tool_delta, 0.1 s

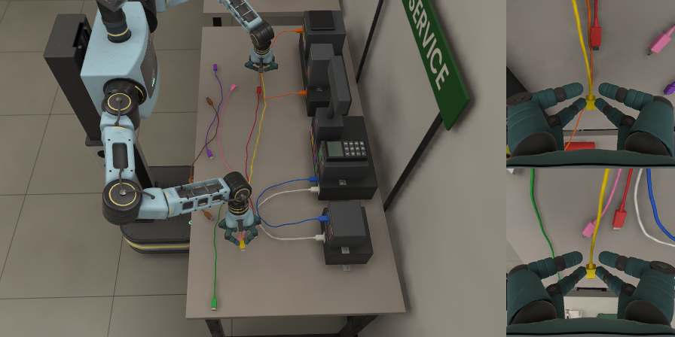R -31 1202 498, 4 96 -26, 99 -1 12, 17, tips 19 -17 109, 19 17 109, -19 14 130, -19 -13 130. L 41 1193 1224, 2 97 26, -100 0 6, 17, tips 19 17 109, 19 -16 109, -19 -13 130, -19 14 129. Base. Camera 1270, 0 85 53, 100 -1 0

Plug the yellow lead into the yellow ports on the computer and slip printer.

R513473444497501485501t500500500i500500500m500486494r500514494 L486499479506500523501t500500500i500500500m500514494r500486494
